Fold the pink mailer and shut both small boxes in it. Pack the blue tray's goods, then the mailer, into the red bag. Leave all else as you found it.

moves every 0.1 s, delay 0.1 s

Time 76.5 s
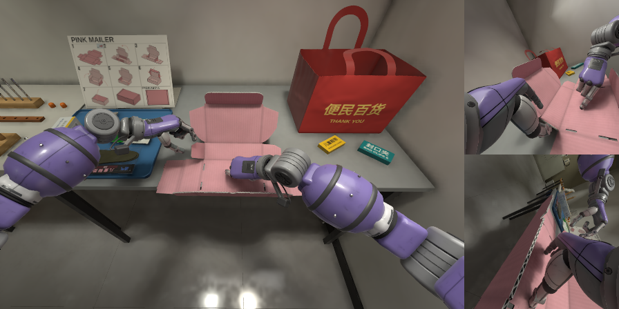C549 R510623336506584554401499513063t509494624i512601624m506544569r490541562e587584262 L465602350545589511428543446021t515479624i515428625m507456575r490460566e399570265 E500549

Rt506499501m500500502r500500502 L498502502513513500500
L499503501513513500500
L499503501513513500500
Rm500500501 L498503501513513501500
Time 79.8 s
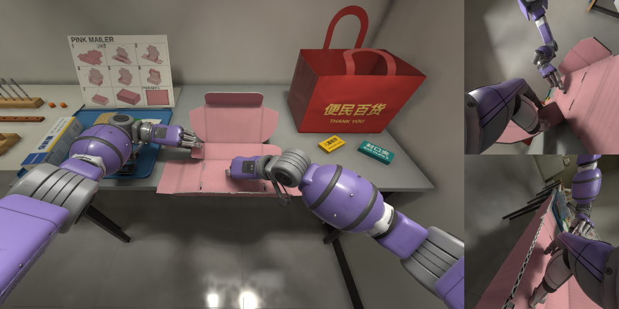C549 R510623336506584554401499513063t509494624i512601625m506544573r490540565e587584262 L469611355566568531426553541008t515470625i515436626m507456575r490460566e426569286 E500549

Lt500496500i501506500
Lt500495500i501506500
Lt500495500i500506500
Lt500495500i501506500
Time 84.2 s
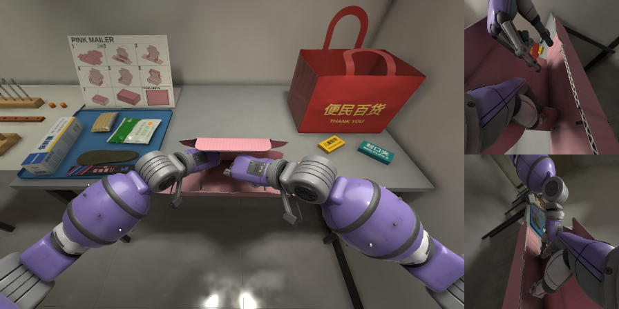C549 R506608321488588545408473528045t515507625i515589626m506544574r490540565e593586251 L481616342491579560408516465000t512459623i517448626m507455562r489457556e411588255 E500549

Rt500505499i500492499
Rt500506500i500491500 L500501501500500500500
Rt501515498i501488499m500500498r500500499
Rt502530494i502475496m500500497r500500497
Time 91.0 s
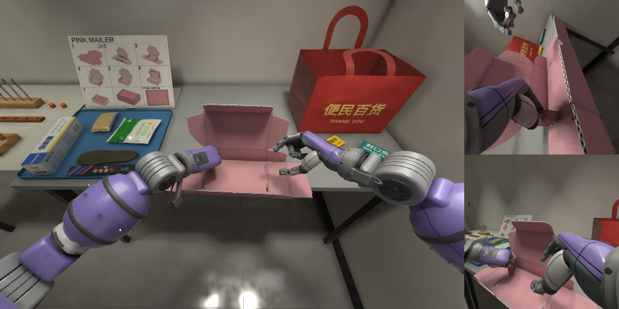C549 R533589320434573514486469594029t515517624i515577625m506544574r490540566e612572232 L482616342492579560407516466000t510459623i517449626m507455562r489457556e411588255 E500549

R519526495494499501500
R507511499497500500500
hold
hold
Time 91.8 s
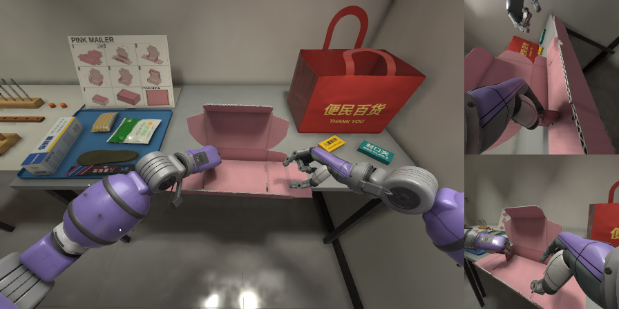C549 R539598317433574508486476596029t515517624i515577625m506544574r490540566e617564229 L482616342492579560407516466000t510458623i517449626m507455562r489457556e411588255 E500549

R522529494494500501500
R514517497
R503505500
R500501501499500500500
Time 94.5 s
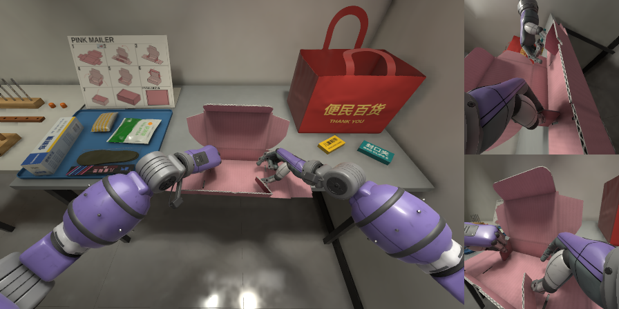C549 R524614331432573506489483598028t514518625i515577625m506544574r490540566e600584242 L482616342492579560407516466000t510458623i517449626m507455562r489457556e411588255 E500549

R533503506
R541504502t501499500
R542504498499501500500t501498500
R537504502494504500500t500498500e516481496
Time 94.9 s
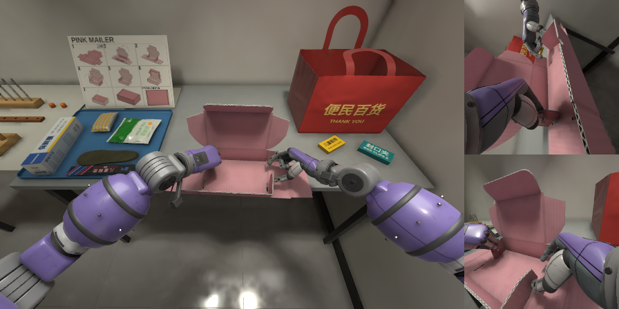C549 R535615332432573506489483598027t515518625i515577625m506544574r490540566e606578240 L482616342492579560407516466000t510459623i517449626m507455562r489457556e411588255 E500549

R534503510488507500500
R531502514486509500500
R528501516485509499500
R517501522485507499500
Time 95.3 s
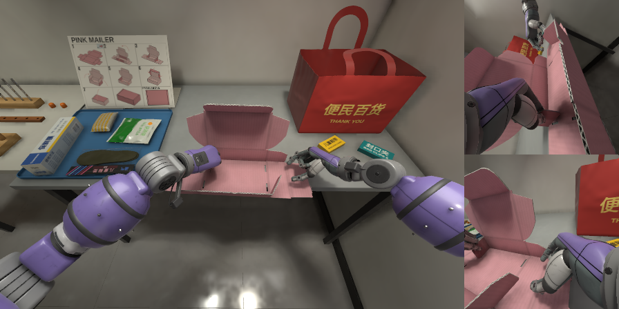C549 R551616334432573501499497600029t515516625i515577625m506544574r490540566e611571241 L482616342492579560407516466000t510459623i517449626m507455562r489457556e411588255 E500549

R504500529485505499500
R483500527488503500500
R469502520493501500500
R472504502499500499500
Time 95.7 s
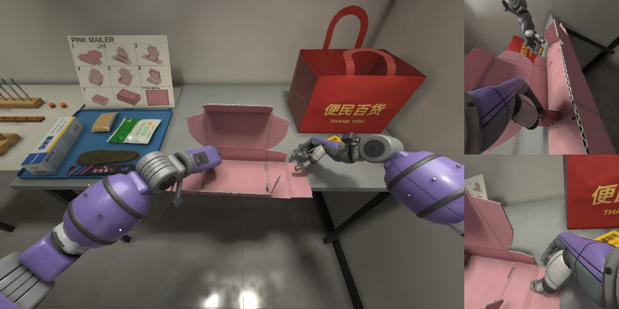C549 R552615344432573491506518598029t515516625i515577625m506544574r490540566e605572253 L482616342492579560407516466000t510459623i517449626m507455562r489457556e411588255 E500549

R483504485505500499500
R489505475510501499500
R487505473512500499500
R483505477510499500500
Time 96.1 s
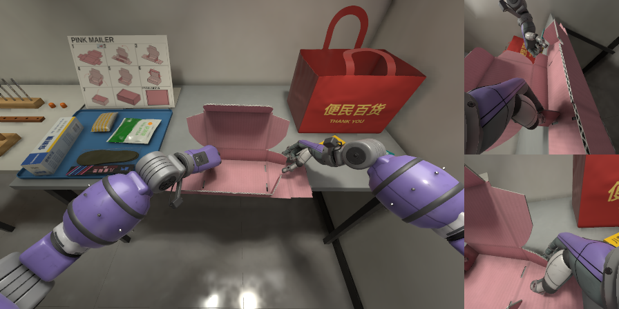C549 R543617340433574496507512599030t515516625i515578625m506544574r490540566e605575250 L482616342492579560407516466000t510459623i517449626m507455562r489457556e411588255 E500549

R481504482508500500500
R479502488
R481501492i500498500
R488501497
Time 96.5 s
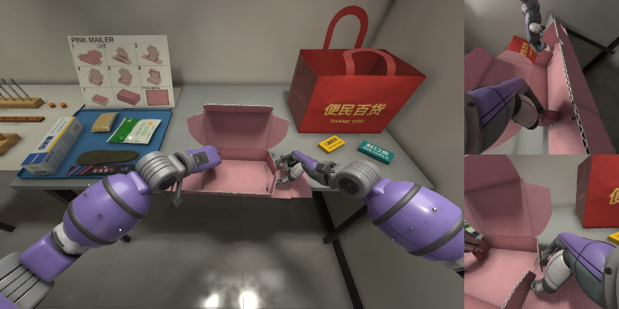C549 R535618332434575505507500600030t515516625i515578625m506544574r490540566e605578242 L482616342492579560407516466000t510459623i517449626m507455562r489457556e411588255 E500549

R495501499500499501500
R510497500t500500499i502497500
R525492500
R535490501i501499500
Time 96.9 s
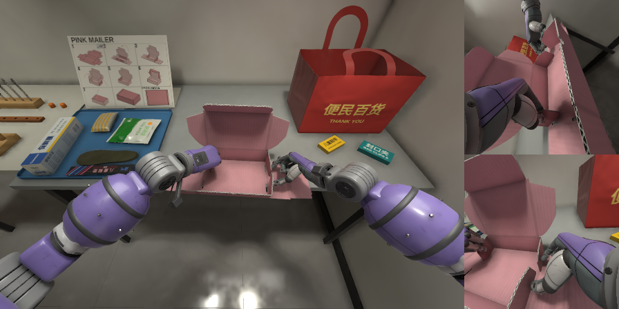C549 R535617331433574505507500600029t515516625i515577625m506544574r490540566e606578241 L482616342492579560408516466000t510459623i517449626m507455562r489457556e411588255 E500549

R535490502i500501500
R520494502
R507498501e506490501
Re502496502
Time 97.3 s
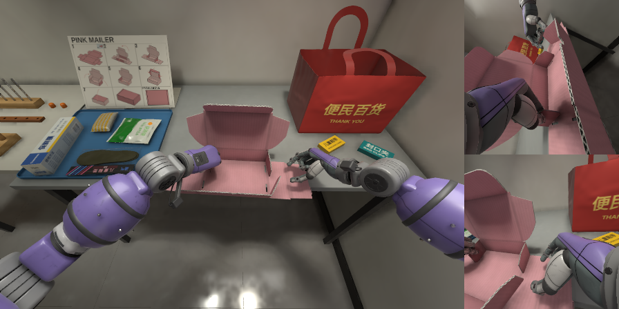C549 R547613331433574505507500600029t515516624i515577625m506544574r490540566e613569238 L482616342492579560407516466000t510459623i517449626m507455562r489457556e410588255 E500549

hold
R500501499500500501500t500497500i500503500
R503501488503503506500t500493500i500507500
R505501476506506512500
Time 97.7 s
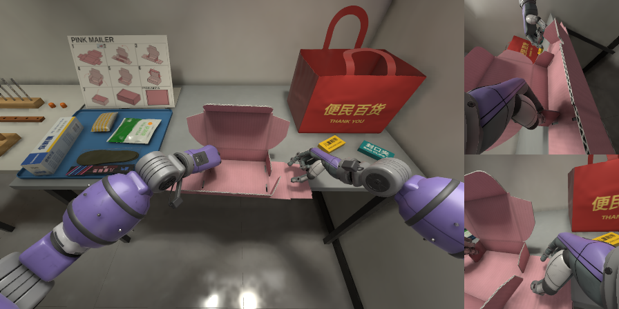C549 R548613330433574505507500600030t515516624i515578625m506544574r490540566e614568238 L482616342492579560407516466000t510459623i517449626m507455562r489457556e411588255 E500549

R505501470508507515500
R505501470508507516500
R504501470508507515500
R504502470508508516500
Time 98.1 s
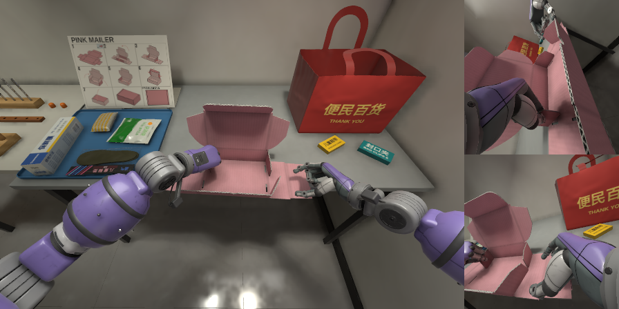C549 R549613319421558519517491598039t515510624i515584625m506544574r490540566e618563226 L482616342492579560407516466000t510459623i517449626m507455562r489457556e411588255 E500549

R502506471508508516500
R499512473508507516500
R495522476508507515500
R491531478508507515500
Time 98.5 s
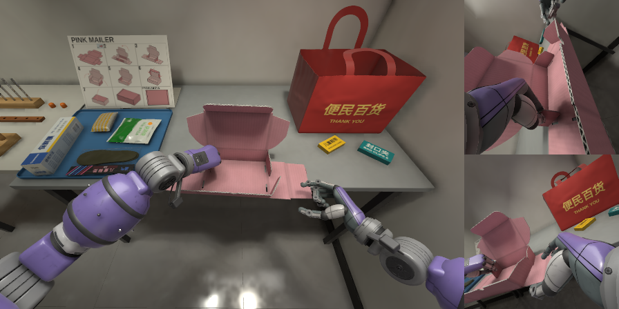C549 R550614307413536535531485594039t515510624i515584625m506544574r490540566e618563216 L482616342492579560407516466000t510459623i517449626m507455562r489457556e411588255 E500549

R484539487505505510500
R478541500502502505500
R484529515
R494512524
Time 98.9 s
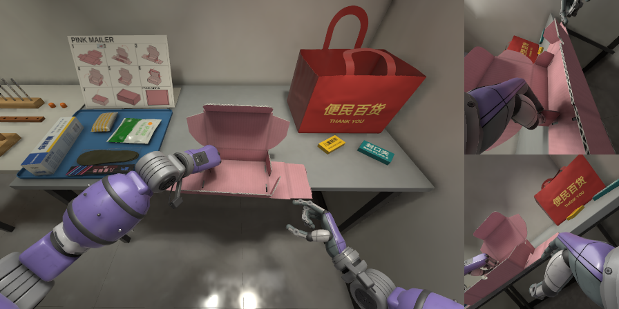C549 R544629302412519544541482590039t515510624i515584625m506544574r490540566e607580213 L482616342492579560407516466000t510459623i517449626m507455562r489457556e411588255 E500549

R499499521500500497500
R500490513502501495500
R499485506504502492500 L498512500
R498483503505502488500
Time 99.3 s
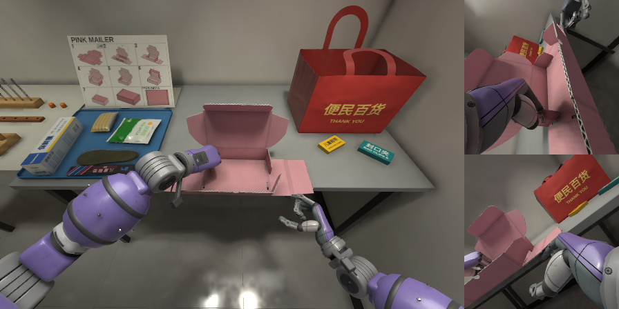C549 R542630309413520544541480589039t515509624i515584625m506544574r490540566e604583217 L481616342492579560408516466000t510458623i517449626m507455562r489457556e411588255 E500549

R495483502506503486500i500501500
R493484503506505484500
R492486502506506483500
R492486502505506483500
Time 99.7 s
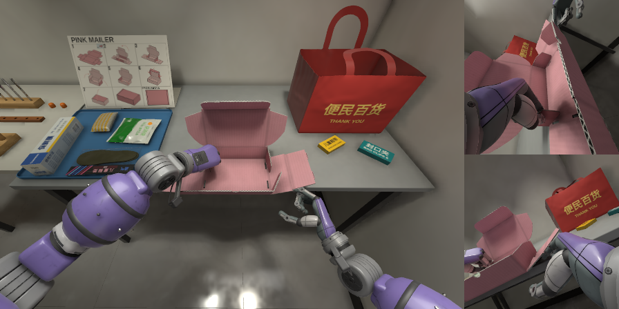C549 R541623311421534551540465585040t515509624i514584625m506544574r490540566e601585209 L481616342492579560408516466000t509458623i517449626m507455562r489457556e410588255 E500549

R492486502505507484500i501500501
R492485502506508485500
R491484502506508486500i502501500
R491484501505507488500
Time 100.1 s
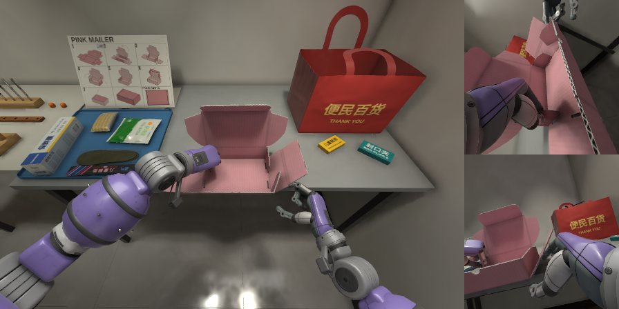C549 R538618311437547562538449577040t515509624i514584626m506544574r490540566e582594195 L481616342492579560408516466000t510459623i517449626m507455562r489457556e410588255 E500549

R489485501503506490500
R489486502502505492500
R493492502502502495500
R497498501501500498500
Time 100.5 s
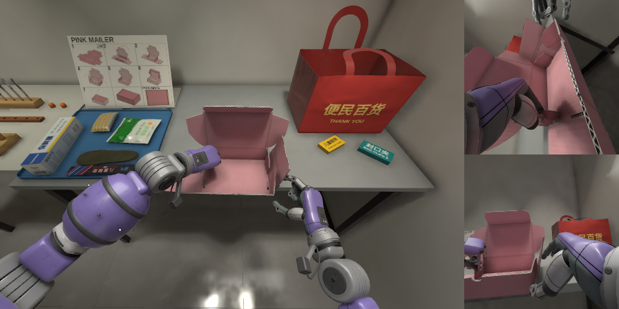C549 R534611312451552569536440571040t515509624i515584625m506544574r490540566e559599189 L481616342492579560408516466000t509458623i517449626m507455562r489457556e410588255 E500549

hold
hold
R498499510500498500500
R496498519500497500500
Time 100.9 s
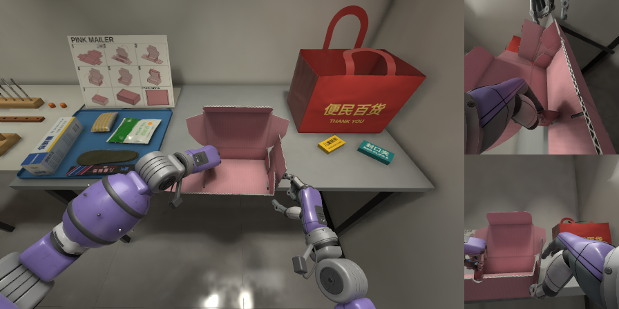C549 R534610312452553570535438571040t515509624i515585625m506544574r490540566e558599188 L481616342492579560407516466000t509458623i517449626m507455562r489457556e410588255 E500549

R492496520499497500500
R488495517497496499500
R487496513495491498500t501501501
R487498509494487496500i500500501
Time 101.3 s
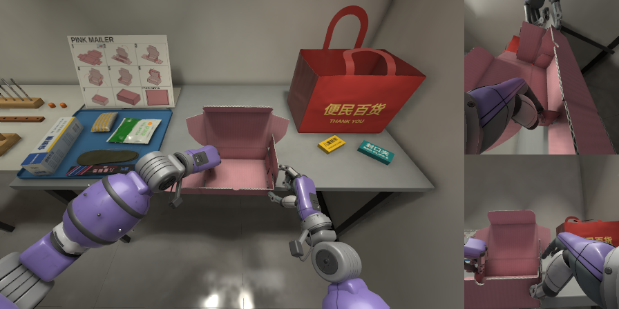C549 R530609319449554567531439573041t514508624i515585625m506544574r490540566e556603196 L481616342492579560408516466000t509458623i517449626m507455562r489457556e410588255 E500549

R491501506493485493500i500499501e533500523
R495504505493486490500e536498524 L498512500497500501500
R497506504493486488500t501508500i502491500m500500498r500500499e534496524
R499507502494487488500m500500497r500500498e531494523
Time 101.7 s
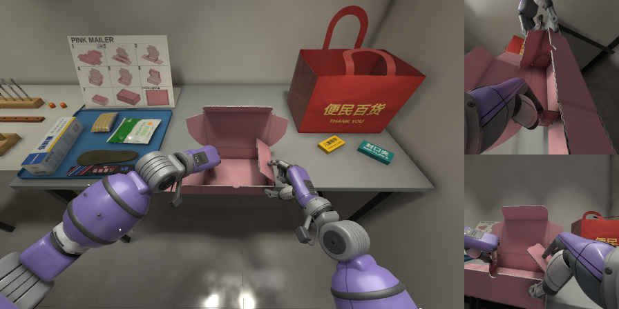C549 R527608321443565551510444583043t515508625i514587626m506544574r490540566e567603206 L481616342492579560408516466000t509458623i517449626m507455562r489457556e410588255 E500549

R499508497494486489500
R499509491495485490500m500500498r500500498
R499508489496484490500t499503500i500490500
R500508490496483491500t499495500i500497500m500500503r500500503
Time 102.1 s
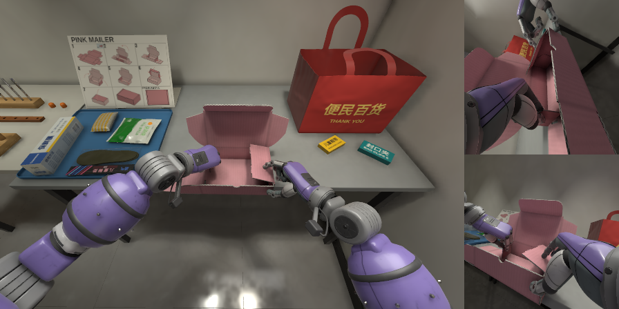C549 R527610319446577535485450585036t516515625i515587626m506544571r490540564e582599214 L481616342492580560408516466000t509458623i517449626m507455562r489457556e410588255 E500549

R501507494496483491500r500500503
R501506499497483491500i501495500
R501505501498483491500i501492500
R501505502498483491500t500499500i501491500
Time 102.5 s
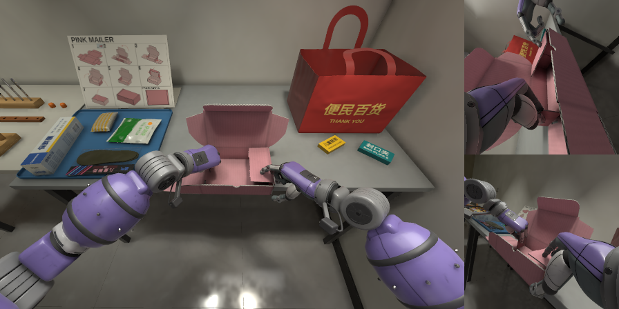C549 R527612317450584520459456580041t515511625i514590625m506544574r490540566e596591223 L481616342492580560408516466000t509458623i517449626m507455562r489457556e410588255 E500549

R501505504498483490500i501490500
R502505506499484490500i501490500
R502505508500484490500 L499512500
R501505508500484490500
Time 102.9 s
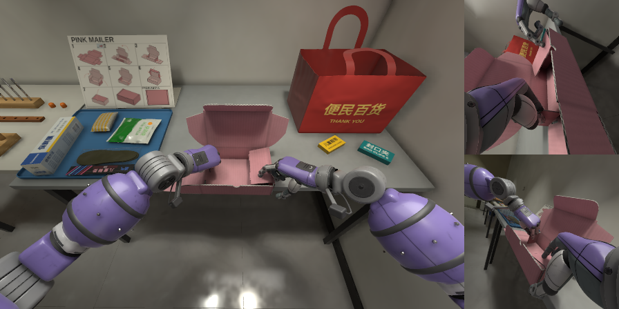C549 R528612318459591509435464567040t515509625i515585625m506544574r490540566e601585235 L481616342492580560408516466000t509458623i517449626m507455562r489457556e410588255 E500549

R501504509500484489500i500494501
R501504510500484489500
R501504512500485489500i500498501
R501503515501487488500i500499500
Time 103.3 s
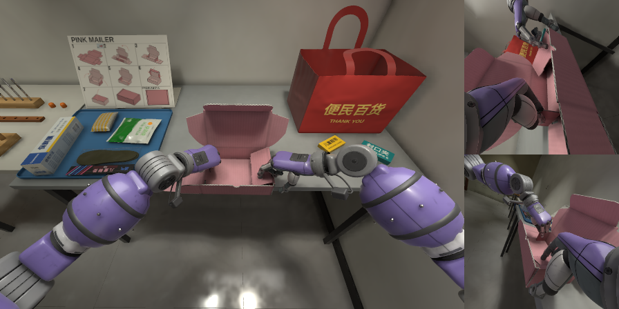C549 R529613321471596502417474549037t515510625i516580626m506544574r490540566e599583247 L481616342492580560408516466000t509458623i517449626m507455562r489457556e411588255 E500549

R500503516501487487500i499500500
R500502517501487487500i499500500
R500502516502487487500i499500500
R500503515501488487500
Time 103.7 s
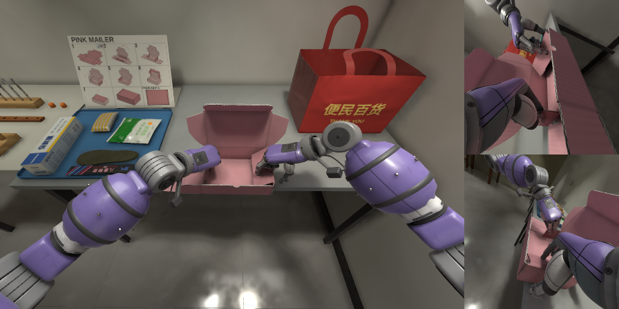C549 R529614327488599499405489530038t515510625i516582626m506544574r490540566e594579260 L481616342492580560408516466000t509458623i517449626m507455562r489457556e411588255 E500549

R499506510499493485500i499500500
R498509505498498484500i499499499
R498507502498500489500
hold
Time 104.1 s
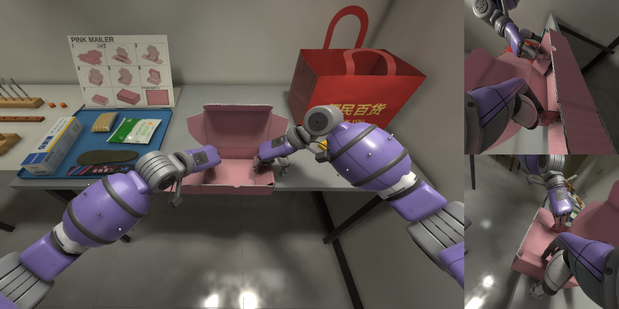C549 R529615331510600499402510518039t515510625i515584625m506544573r490540566e589576270 L481616342492580560408516465000t509458623i517449626m507455562r489457556e411588255 E500549

R501504500i499500500
Ri500500501m500500502
Rt501506500i506501501
Rt503522500
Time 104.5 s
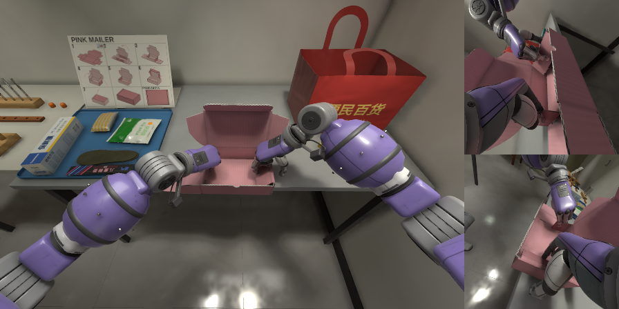C549 R529615331514599498403514518039t515510625i515584625m506543573r490540566e588575271 L481616342492580560408516466000t509458623i517449626m507455562r489457556e411588255 E500549

Rt502522500i505488500
Rt502516500i504493502
Ri504485499
Ri503484498
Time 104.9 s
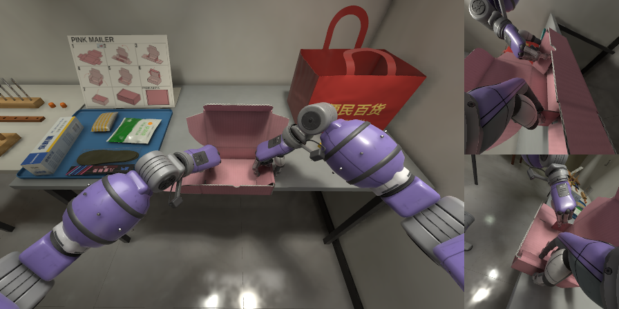C549 R529615331514599498403514518016t518532625i522581627m506543573r490540566e588575271 L481616342492580560408516466000t509458623i517449626m507455562r489457556e411588255 E500549

Rt500504499i503484498
Rt499506498i500485497
Rt499506497i498486496
Rt499506497i497489497
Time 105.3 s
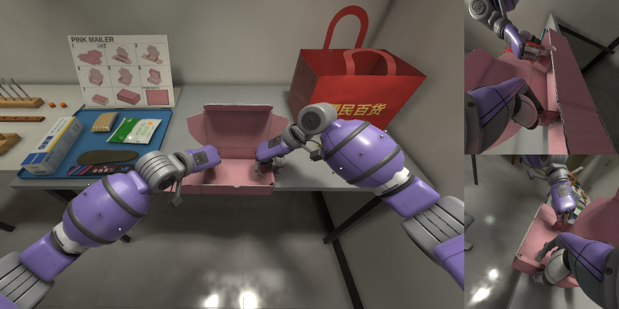C549 R529615331514599498403514518007t517533625i526567625m506543573r490540566e588575271 L481616342492580560408516466000t509458623i517449626m507455562r489457556e411588255 E500549

Rt499508497i498494499
Rt499510496i499497499
hold
Rt499502500i496497499m500500501
R500504501499500499500t500515495i493490497m500500499r500500498
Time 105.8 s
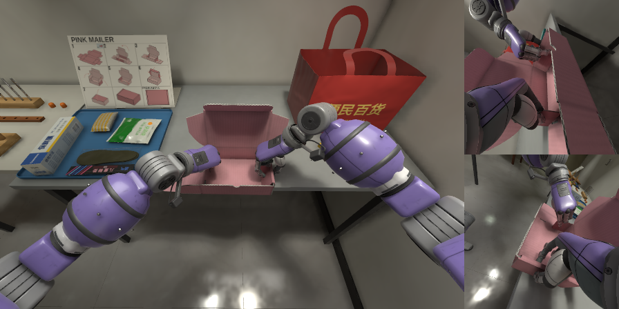C549 R530615331514599498403514518005t516534623i524564624m506544572r490540566e588575271 L481616342492580560408516466000t509458623i517449626m507455562r489457556e411588255 E500549

R500505501499500497500t502528488i496478491m500500497r500500497
Rt503532484i500474488m500500497r500500497
Rt503534484m500500497r500500497
Ri502483492m500500497r500500497
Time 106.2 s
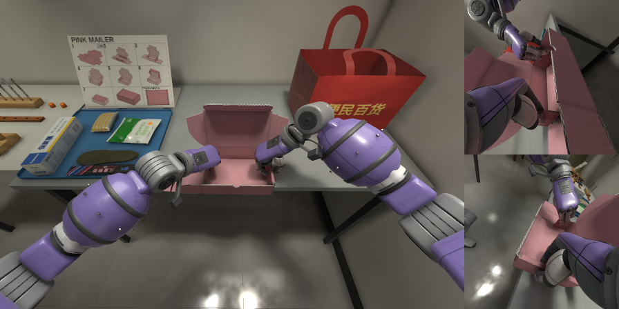C549 R530616331518598497403518518000t516536623i518554621m506546569r490540563e587575272 L481616342492580560408516466000t509458623i517449626m507455562r489457556e411588255 E500549

Rt503533484m500500497r500500497
Rm500500497r500501497
Rt502531484i501481491m500500497r500501497
R498504500 L499511500
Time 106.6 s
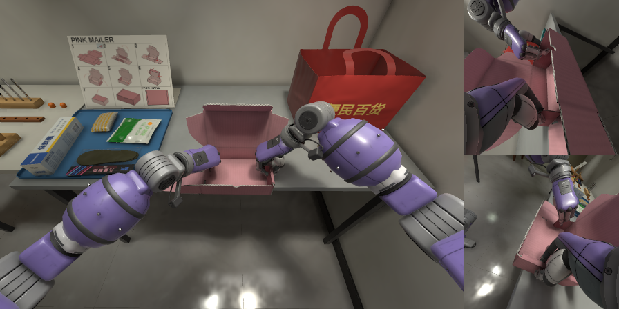C549 R530616331517598497403518518000t516538623i519556622m506546566r490541559e587575272 L481616342492579560408516466000t509458623i517449626m507455562r489457556e410588255 E500549

R498505500t501531484m500499498r500501498 L501507502
R499506500 L504502503496500501500
R499508500 L507499506497498502500
R499509500 L511497509499495502500
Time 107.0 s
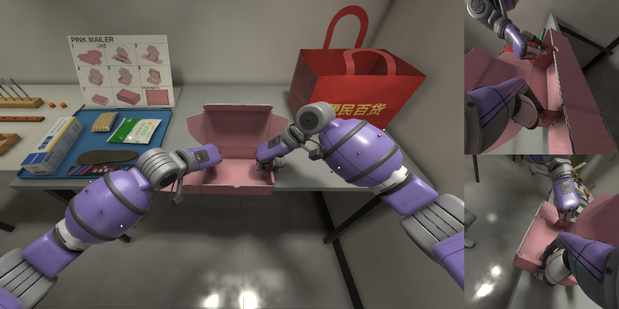C549 R530616331517598497403517518000t516538623i520556622m506545563r490542556e587575272 L482616343491581558408515465000t511459623i517449626m507455562r489457556e411588256 E500549

R500510500 L515500512501490503500
R500510500t503530485i500480490r500501499 L517502513503487503500
L513502509503491502500t507467482
R500510499 L506502503501498501500
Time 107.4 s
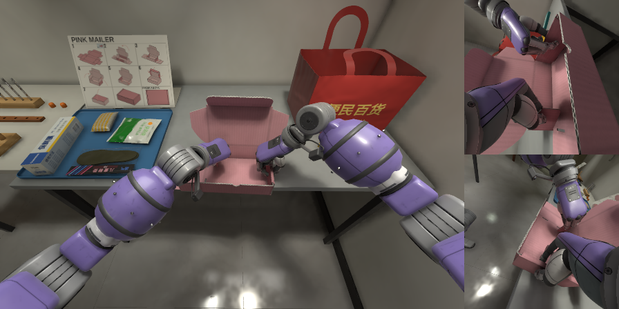C549 R530616331517599497403517518000t517538623i519555622m506545563r490543556e587575272 L487615348479578558414513451000t511460623i517449626m507455562r489457556e422593259 E500549

L499502495500508500500
L493502491500515500500
L491502489499519500500
L490502489499520500500
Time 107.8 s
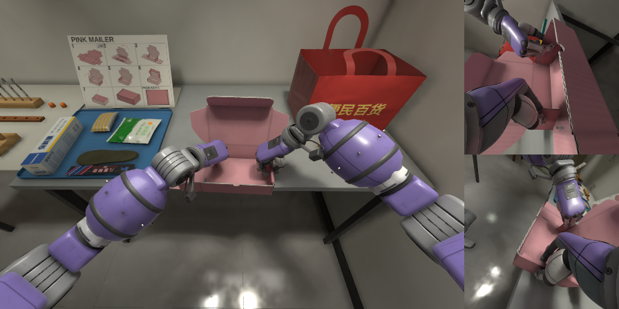C549 R530616331517599497403517518000t516538623i519555622m506545563r490543555e587575272 L485615346486578561408513462000t511459623i517449626m507455562r489457556e418591258 E500549

L491502492500520500500
L491503495501520501500
L490503497502520501500
L489503497502519501500
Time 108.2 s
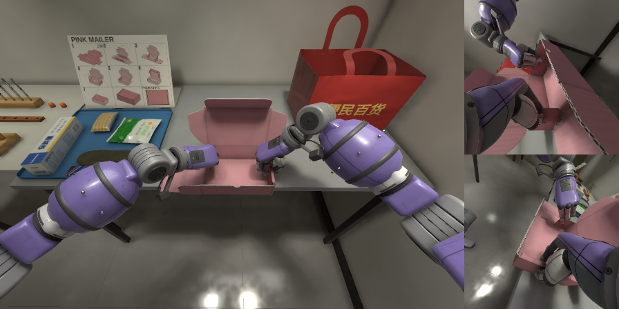C549 R530616331517599497403517518000t516538623i519555622m506545563r490543555e587575272 L481615343503576564401513490000t511460623i517449626m507455562r489457556e404580260 E500549

L489502498502519501500
L489502499502518500500
L493501500502511500500
Lt506466482
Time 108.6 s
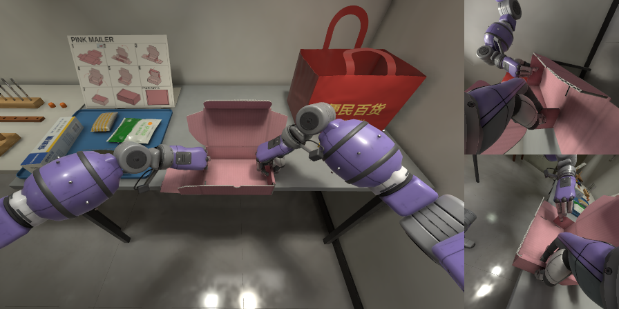C549 R530616331517599497403517518000t516538623i519555622m506545563r490543555e587575272 L477615342520574565402512516000t511459623i517449626m507455562r489457556e397570262 E500549

hold
hold
Lt503482493i504519492
Lt501500500i500501500
Lt500501500i500499500
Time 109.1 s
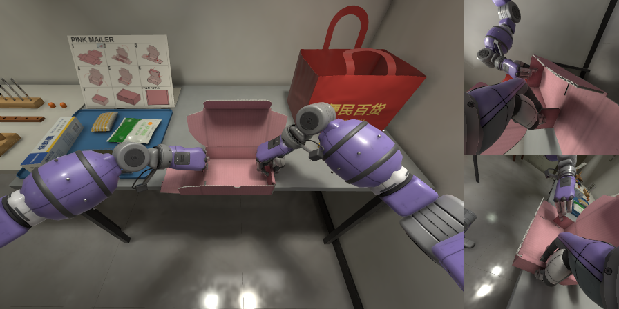C549 R530616331517599497403517518000t516538623i519555622m506545563r490543555e587575272 L477615342520574565402512517000t511460624i516448626m507455562r489457556e397570262 E500549

Lt500501500i500499500
Lt500501500i500499500
Lt501502500i500498500
Lt503509500i499489499m500501504r500501504
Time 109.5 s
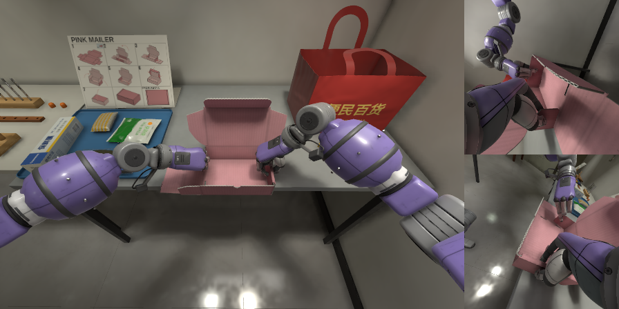C549 R530616331517599497403517518000t516538623i519555622m506545563r490543555e587575272 L477615342520574565402512518000t510463624i516446626m507455562r489457556e397570262 E500549

Lt503514500i498484500r500501505
Lt503512500i499487499m500501508r501501505
Li500494500m500500505r501501505
Lt501501500r500501505
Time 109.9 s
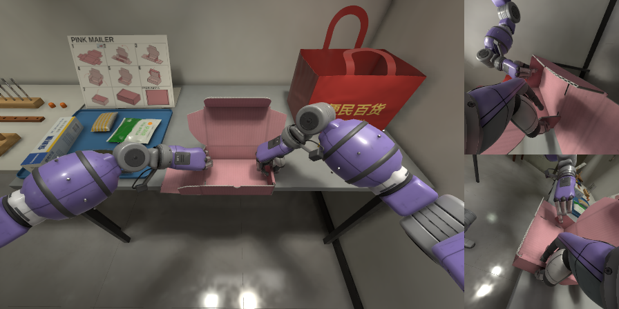C549 R530616331517599497403517518000t516538623i519555622m506545563r490543555e587575272 L477615342520574565402512518016t514476624i515431625m507456569r490459561e397570262 E500549

Lm500500502r500501504
hold
Lm500500502
L499496497m499500502
L496487489
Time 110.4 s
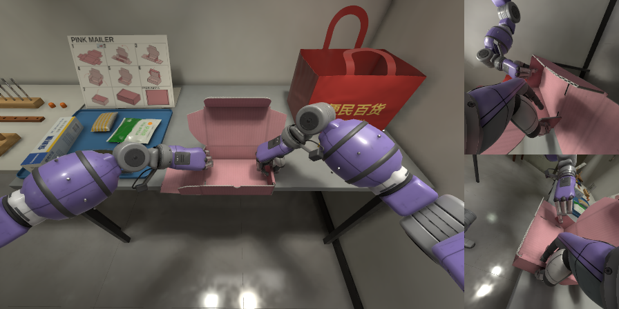C549 R530616331517599497403517518000t516538623i519555622m506545563r490543555e587575272 L477615342520574565402512518017t515476624i515431626m507456572r490460566e397570262 E500549

L497482483498497498500m500500502
L502482480494492496500m500500501
L507485482492488494500
L510490486491487493500
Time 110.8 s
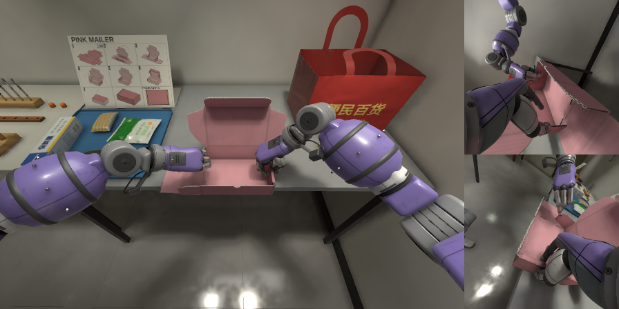C549 R530616331517599497403517518000t516538623i519555622m506545563r490543555e587575272 L476608335519576563402515512017t515476624i516431626m506457574r490460566e392566259 E500549

L511493488490486492500
L512494489490485492500
L512494489491485493500
L511494489491485493500
